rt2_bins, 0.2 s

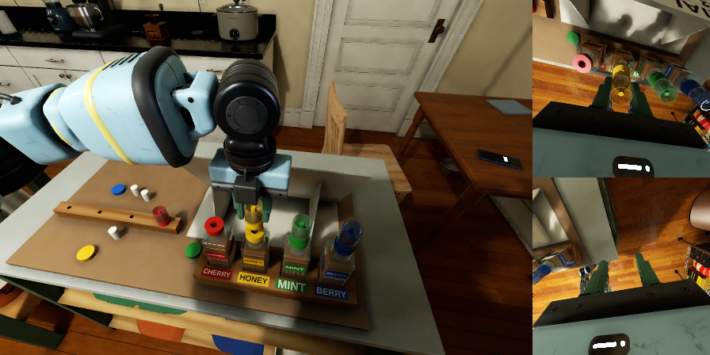R 360 -443 321, 0 0 -100, -17 -98 0, 49. L 402 17 249, -1 1 -100, -17 -99 -1, 33. Base. Head -1 45. Camera 165 -1 574, 71 -1 -71, -2 -100 0

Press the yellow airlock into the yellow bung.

0 128 128 128 128 128 128 142 128 128 119 128 129 128 211 128 128 128 128 128
